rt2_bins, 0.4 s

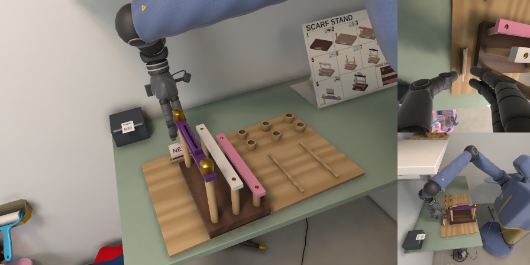R 754 212 115, -23 -5 -97, -96 -17 23, 25, tips 0 -24 177, 15 23 178, -15 23 178. Base. Camera 90 203 607, 78 -7 -62, -19 -97 -12

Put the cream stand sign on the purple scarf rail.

0 123 126 102 128 128 128 233 128 131 127 128 126 127 128 126 127 128 128 128
